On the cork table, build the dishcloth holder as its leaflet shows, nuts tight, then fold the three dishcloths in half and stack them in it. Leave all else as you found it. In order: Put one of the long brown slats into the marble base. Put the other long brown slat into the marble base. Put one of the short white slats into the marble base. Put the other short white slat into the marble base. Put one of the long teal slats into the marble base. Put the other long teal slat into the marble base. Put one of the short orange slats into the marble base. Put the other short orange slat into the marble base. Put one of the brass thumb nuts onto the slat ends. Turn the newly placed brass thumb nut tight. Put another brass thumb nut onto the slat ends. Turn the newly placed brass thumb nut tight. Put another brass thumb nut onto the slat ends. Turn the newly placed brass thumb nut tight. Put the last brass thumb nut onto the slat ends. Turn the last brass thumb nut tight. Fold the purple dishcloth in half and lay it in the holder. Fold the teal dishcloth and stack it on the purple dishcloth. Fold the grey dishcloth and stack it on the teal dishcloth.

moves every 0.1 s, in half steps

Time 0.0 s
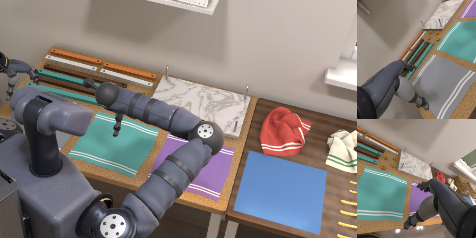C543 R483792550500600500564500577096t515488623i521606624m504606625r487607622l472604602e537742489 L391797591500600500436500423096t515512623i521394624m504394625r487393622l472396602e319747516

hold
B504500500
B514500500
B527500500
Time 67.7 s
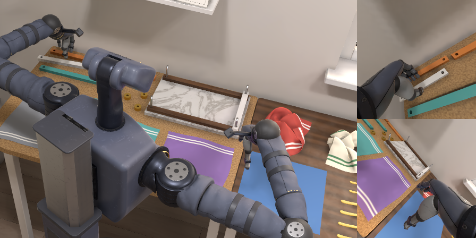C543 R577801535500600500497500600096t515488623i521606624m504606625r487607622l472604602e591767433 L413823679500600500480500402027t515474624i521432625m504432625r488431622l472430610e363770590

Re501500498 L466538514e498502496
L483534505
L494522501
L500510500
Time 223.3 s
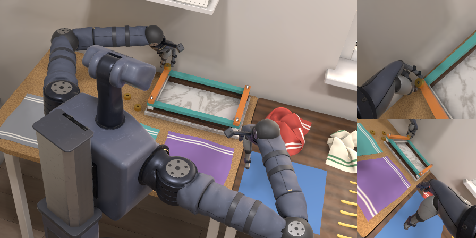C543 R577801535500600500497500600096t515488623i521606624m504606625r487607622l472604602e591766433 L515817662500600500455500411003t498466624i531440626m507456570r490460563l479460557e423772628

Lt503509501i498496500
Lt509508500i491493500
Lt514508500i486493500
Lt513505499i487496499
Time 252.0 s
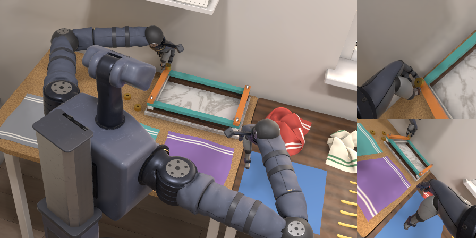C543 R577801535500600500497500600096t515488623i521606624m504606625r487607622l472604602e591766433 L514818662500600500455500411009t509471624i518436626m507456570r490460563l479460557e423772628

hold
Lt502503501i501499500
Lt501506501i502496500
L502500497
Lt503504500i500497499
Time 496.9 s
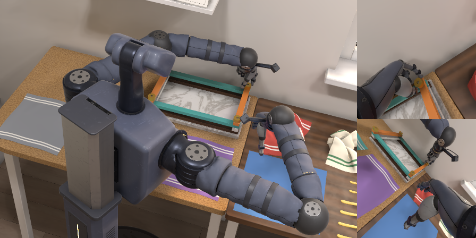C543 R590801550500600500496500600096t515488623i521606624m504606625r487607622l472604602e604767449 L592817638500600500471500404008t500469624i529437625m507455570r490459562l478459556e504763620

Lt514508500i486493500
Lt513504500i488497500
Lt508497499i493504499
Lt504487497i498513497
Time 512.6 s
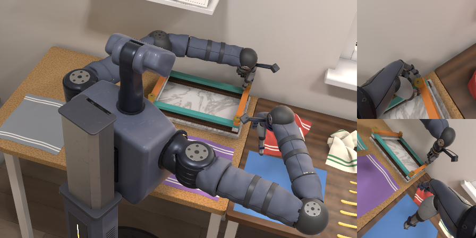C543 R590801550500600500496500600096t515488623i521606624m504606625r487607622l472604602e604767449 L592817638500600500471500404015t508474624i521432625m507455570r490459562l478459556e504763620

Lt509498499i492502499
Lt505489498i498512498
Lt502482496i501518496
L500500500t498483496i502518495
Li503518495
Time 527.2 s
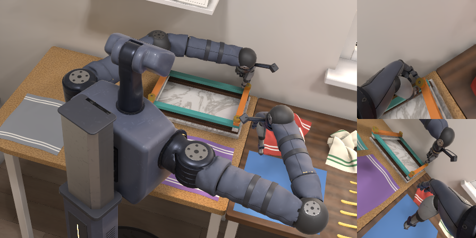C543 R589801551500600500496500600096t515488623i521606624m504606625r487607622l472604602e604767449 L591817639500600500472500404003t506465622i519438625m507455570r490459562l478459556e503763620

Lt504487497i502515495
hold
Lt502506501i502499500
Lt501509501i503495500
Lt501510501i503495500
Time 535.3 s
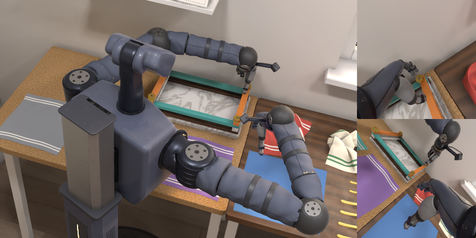C543 R590801550500600500496500600096t515488623i521606624m504606625r487607622l472604602e604767449 L591813634500600500471500404064t515492624i524412625m506415625r490459566l478461560e503761620

Lt500487500i500512500m500512500
Lt500489500i500512500m500511500
Lt500497500i500502500m500502500l501500499
Lt501483497i499509499m500508498r500500498l501500498
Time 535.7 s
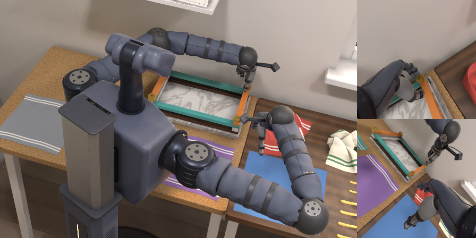C543 R590801550500600500496500600096t515488623i521606624m504606625r487607622l472604602e604767449 L591813634500600500471500404042t515481624i524423625m507424625r490459566l479461559e503761620

Lt500501500i500501500m500501500r500501500l501500500
Lt501486497i499509499m500509498r500500499l500500499
Lt500506501i500500501m500499501r500500501l500500501
Lt500504501
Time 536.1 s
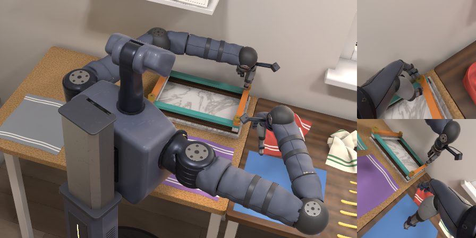C543 R590801550500600500496500600096t515488623i521606624m504606625r487607622l472604602e604767449 L591813634500600500471500404029t516474623i523429625m507430624r490460565l479461559e503761620

hold
Li500499500
hold
L500500500500498500500
L500500503500496500500
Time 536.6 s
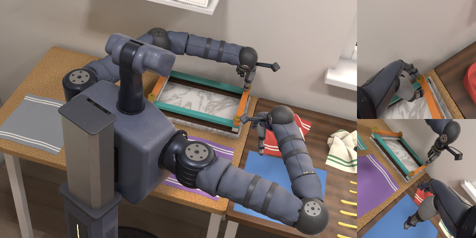C543 R589801550500600500496500600096t515488623i521606624m504606625r487607622l472604602e604767449 L591813634500600500472500404037t515479625i523427626m507428625r490460566l479461560e503761620

L501502506500494500500
L502502507500490500500
L504502508500488500500e512512489
L504500508500488500500e514518488
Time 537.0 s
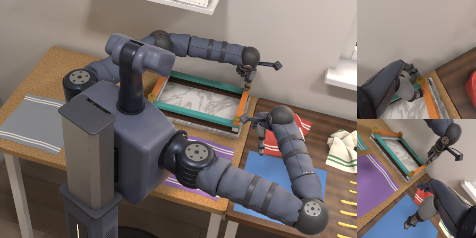C543 R589801550500600500496500600096t515488623i521606624m504606625r487607622l472604602e604767449 L592813635500600500479500402037t515479625i523427626m507428625r490460566l479461560e505762618

L503502510500486500500
L501502511500486500500
L503502510500488500500
L502504507500488500500
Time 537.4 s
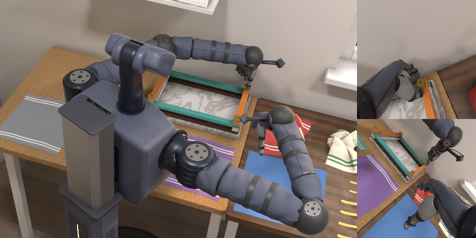C543 R589801550500600500496500600096t515488623i521606624m504606625r487607622l472604602e604767449 L592813638500600499489499401037t515479625i523427626m507428625r490460566l479461560e508764616

L502506504
L500508503
L499510502
L499510502
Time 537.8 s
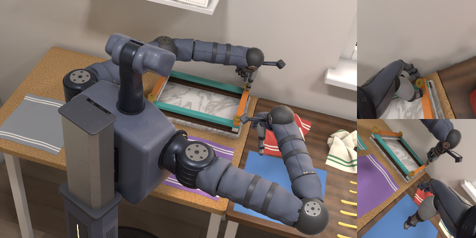C543 R589801550500600500496500600096t515488623i521606624m504606625r487607622l472604602e604767449 L592815638500600499491499400037t515479625i523427626m507428625r490460566l479461560e509765615

L500510500
L500508500
L500506500
L500504500
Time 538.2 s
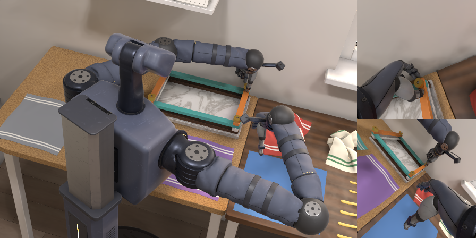C543 R590801550500600500496500600096t515488623i521606624m504606625r487607622l472604602e604767449 L592817638500600499491499400037t515479625i523427626m507428625r490460566l479461560e509766615

hold
hold
Lt500494500i500506500m500505500
hold
Lt500494500i500506500
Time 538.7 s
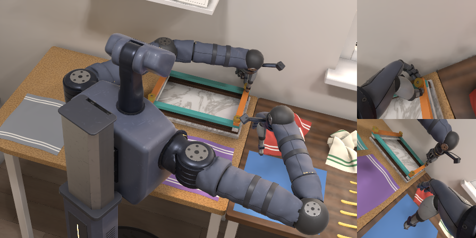C543 R589801550500600500496500600096t515488623i521606624m504606625r487607622l472604602e604767449 L592817638500600499491499400028t515475625i523432626m506432625r490460566l479461560e509766614

L499502502t500494499i500506499m500505500
Lt500495500i500506500
R500500500 Lt500495500i500506500m500505500
Lt500500499i501500500m500505500
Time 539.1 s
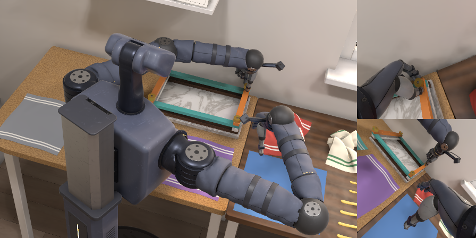C543 R589801550500600500496500600096t515488623i521606624m504606625r487607622l472604602e604767449 L592817638500600499491499400022t515473625i524436626m507436625r490460566l479461560e509766615

Lt500497499i500503499m500501500
Lt501485496i499508498m499505498r500500499l500500499
Lt502472491i498514495m499510495r500500497l500500497
Lt504464486i497518494m499515493
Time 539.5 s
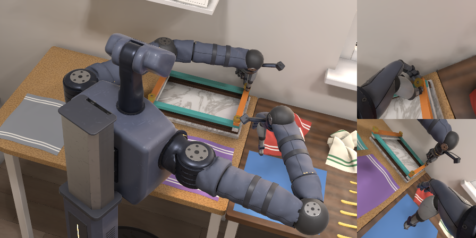C543 R590801550500600500496500600096t515488623i521606624m504606625r487607622l472604602e604767449 L592817638500600499491499400019t515472624i524437626m506437625r490460564l479461558e509766615

Li497518493r500500497
Lr500500497l501499498
Ll501499498
Li496518493r500500497l501499498
Lr500500497l500500498
hold
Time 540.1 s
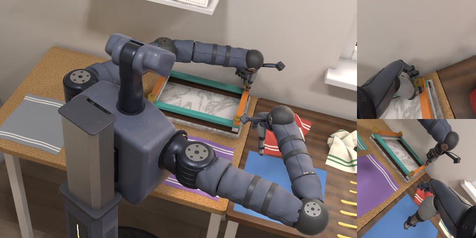C543 R590801550500600500496500600096t515488623i521606624m504606625r487607622l472604602e604767449 L592817638500600499491499400018t515471624i524437626m506437625r490460560l479460554e509766615

Lr500499497l500500498
L499500502500504500500
L499500502500508500500
L499500502500510500500t503466486r499499499l500499499
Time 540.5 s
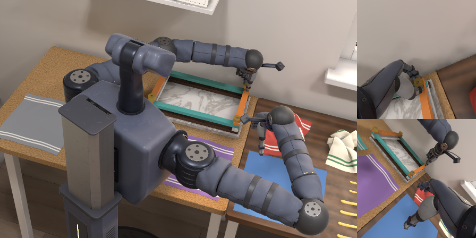C543 R590801550500600500496500600096t515488623i521606624m504606625r487607622l472604602e604767449 L592817638500600499488499401018t516471624i523437626m506438625r491459557l479460552e508766615

L499500502502510501500
L499500502502510501500
L499500502500510500500r500499499l500499499
L499500502501508498500
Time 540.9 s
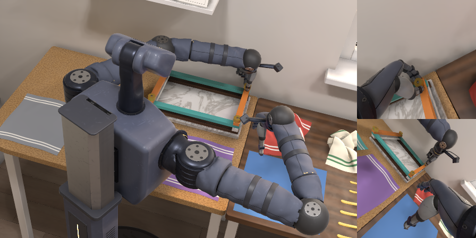C543 R590801550500600500496500600096t515488623i521606624m504606625r487607622l472604602e604767449 L592817638499600500481500402018t517471625i523437626m506438625r490458556l478458551e506766617

L499500502501508498500
L500502500500510500500t500466486m500513494r500499500
L500502500500510500500
L500500500500510500500
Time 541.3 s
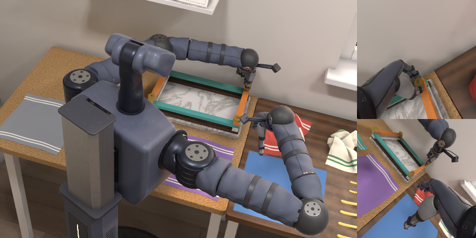C543 R589801550500600500496500600096t515488623i521606624m504606625r487607622l472604602e604767449 L592817638500600500475500403018t517471625i523437626m506439625r490457556l478458551e504766619

L502500501500510500500
L502500501500510500500
L500500500500510500500
L501500498500510500500
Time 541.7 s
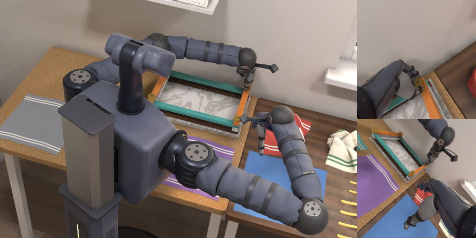C543 R589801550500600500496500600096t515488623i521606624m504606625r487607622l472604602e604767449 L592817638500600500468500405018t517471624i523437626m506440624r490457556l478458551e503766621

L501500498500510500500
L501500498500510500500t499466486m500511495
L503500500500510500500
L503500500500510500500
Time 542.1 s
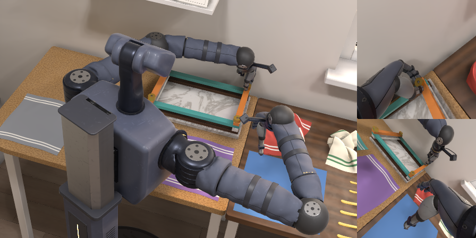C543 R589801550500600500496500600096t515488623i521606624m504606625r487607622l472604602e604767449 L592817638500600500462499408017t517471624i523437626m506440624r490457556l478458551e501766622

L503500500501510498500t498467486i498520493e492494507
L504500498501512498500
L504500498500510500500
L504502498500506500500
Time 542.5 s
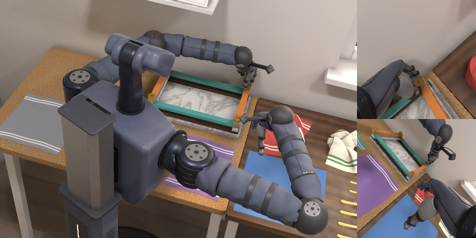C543 R589801550500600500496500600096t515488623i521606624m504606625r487607622l472604602e604767449 L592817638500600500455500410017t515471624i524437626m507440625r490457556l478458551e500766623

L501502498500504500500
L502502497500506500500
hold
L502502497500504500500
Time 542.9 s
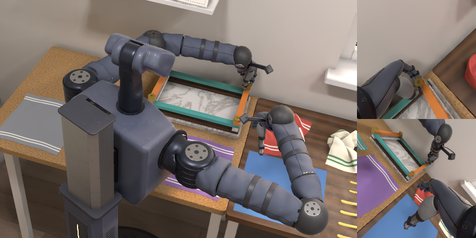C543 R589801550500600500496500600096t515488623i521606624m504606625r487607622l472604602e604767449 L592817638500600500453500412017t515470624i524437626m507440625r490457556l478458551e499766624

L502502497500506500500
L504502498499510502500
L504502498499510502500
L502502497500510500500
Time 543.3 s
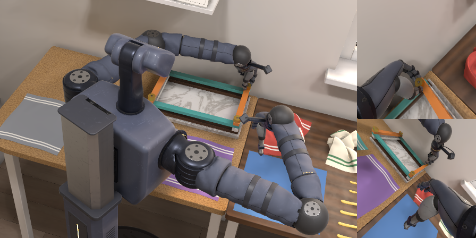C543 R589801550500600500496500600096t515488623i521606624m504606625r487607622l472604602e604767449 L592817638500600500449500414017t515471624i524437626m507440625r490457556l478458551e498766625

L502502497498512499500
L502502497497512500500
L502502497499510502500
hold
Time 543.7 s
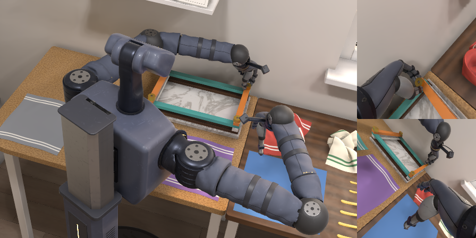C543 R589801550500600500496500600096t515488623i521606624m504606625r487607622l472604602e604767449 L592817639500600500444500417017t515470624i524437626m507440625r490457556l478458551e497766626

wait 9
Lt502467486i496521492m499510495
hold
hold
hold
hold
Lt501483495i499511497m500505498
Lt499500500i500501500m500501500
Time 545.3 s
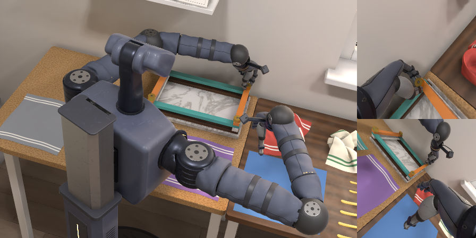C543 R589801550500600500496500600096t515488623i521606624m504606625r487607622l472604602e604767449 L592817638500600500443500418018t515471624i523436626m506440625r490457556l478458551e497766626

Lt500502500i500498500m500498500
Lt500503500i500497500m500497500
Lt500503500i500496500m500496500
Lt500507500i500493500m500492500r500501502l500501501
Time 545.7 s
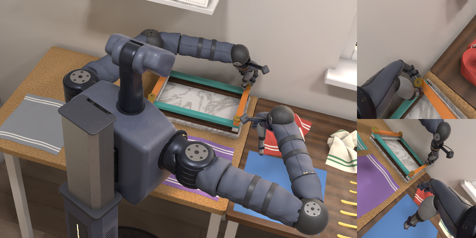C543 R590801550500600500496500600096t515488623i521606624m504606625r487607622l472604602e604767449 L592817638500600500443500418024t514473624i523432626m506436625r490457556l478458551e497766626

Lt501510500i500493499m500488500r500500504l501502505
Lt501510500m500491500r500501504l500502503
Lt501508500m500496500r500502507l501502505
Ll500501504
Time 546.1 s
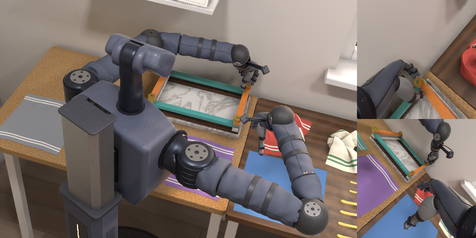C543 R590801550500600500496500600096t515488623i521606624m504606625r487607622l472604602e604767449 L592817638500600500443500418041t515483624i523426625m506426625r490459562l478461556e497766626

hold
Lt501501500r500500502
Ll501500502
Lt500499500r500500501
L500500500
L500500500500498500500t500498500
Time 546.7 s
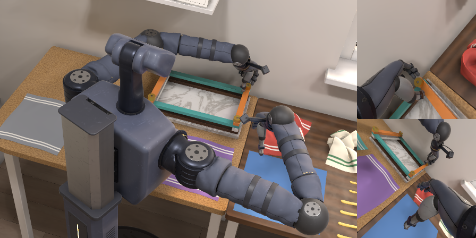C543 R589801550500600500496500600096t515488623i521606624m504606625r487607622l472604602e604767449 L592817638499600500443500418042t515483624i523426625m506426625r490460566l479461560e497766626

L500500500501494498500t500497500
L502500501501488498500
L500500500500482500500t500497500
L500500500500478500500
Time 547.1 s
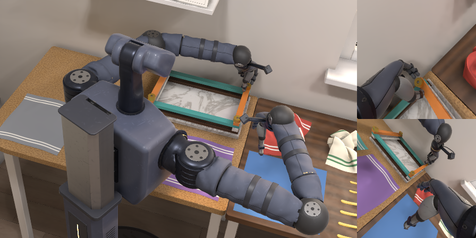C543 R589801550500600500496500600096t515488623i521606624m504606625r487607622l472604602e604767449 L592817638500600500452500412039t515480624i523426625m506426625r490460566l479461560e499766624

L500500500500474500500t500498500
L499500502500472500500
L500500500500472500500
L500500500500472500500e523494477
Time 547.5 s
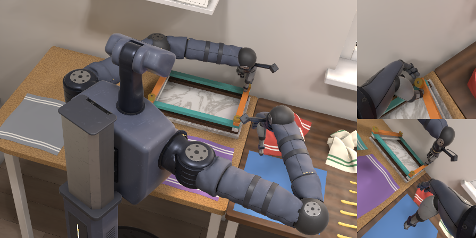C543 R590801550500600500496500600096t515488623i521606624m504606625r487607622l472604602e604767449 L592817638500600500471500404038t515479624i523426625m506426625r490460566l479461560e503767621

L501500498500476500500
L500500500502482501500t500501500
L499502502502486501500
L500500500500490500500
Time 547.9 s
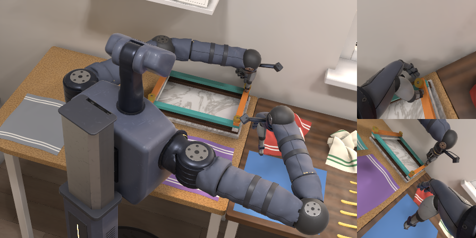C543 R590801550500600500496500600096t515488623i521606624m504606625r487607622l472604602e604767449 L592817638500600500484500401038t514480624i523426625m506426625r490460566l479461560e507766617

L500500500
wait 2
Lt500497500i500504500m500504500
Lt500496500i500505500m500505500
hold
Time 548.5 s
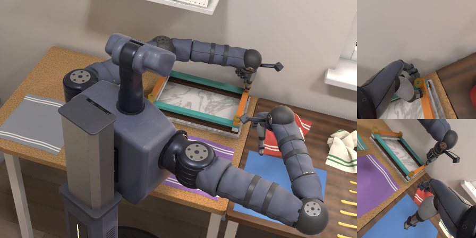C543 R590801550500600500496500600096t515488623i521606624m504606625r487607622l472604602e604767449 L592817638500600500485500401034t515478624i523429625m506429625r490460566l479461560e507766616

Lt500496500i500505500m500505500
Lt500497500i500505500m500505500
Lt500496500i500505500m500505500
Lt500496500i500505500m500505500
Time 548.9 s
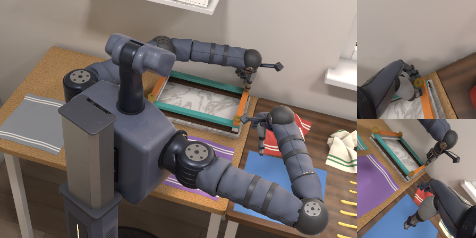C543 R590801550500600500496500600096t515488623i521606624m504606625r487607622l472604602e604767449 L592817638500600500485500401025t515475624i523435625m506435625r490460566l479461560e507766616

Lt500496500i500503500m500505500
Lt500501500i501500500m500502500
Lt501485496i499508497m500506497r500500499l500500499
Lt503470489i498515494m499513493r500500497l500500497
Lt504467487i497516494m499514493
Lt503472489i498514495m499512494r500500497
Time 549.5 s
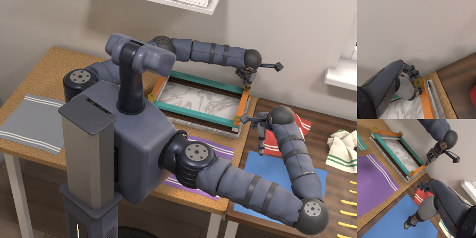C543 R590801550500600500496500600096t515488623i521606624m504606625r487607622l472604602e604767449 L592817638500600500485500401018t515472624i524437625m506439624r490460563l479461557e507766616

Lt503472490m500512495r500500497l501499498
Lt503472489i498515495m500513494l501499498
Lt503471489r500500497l501499498
Lt503469487i497516494m500514493r500500497l500500498
Lt504463483i496519492m500517491l500500498
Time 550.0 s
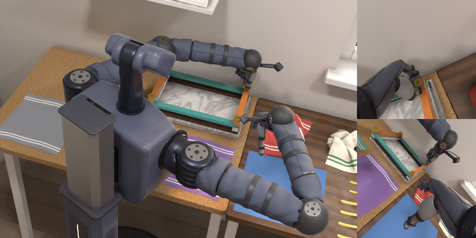C543 R590801550500600500496500600096t515488623i521606624m504606625r487607622l472604602e604767449 L592817638500600500485500401018t515471624i524438625m506438625r490460560l479460554e507766616

L500500500501504498500t504462482i496520492m499518491r500499497l500500498
L500500500501508498500l500499498
L500500500500510500500
L499500502499510502500
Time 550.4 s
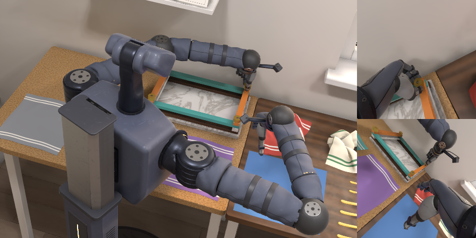C543 R590801550500600500496500600096t515488623i521606624m504606625r487607622l472604602e604767449 L592817638501600500481501402017t515471624i523437625m503440624r491459557l479459552e506766618

L500500503500510500500i497521491r499499499l500499499
L500500503500510500500
L499500502500510500500
L499500502500508500500
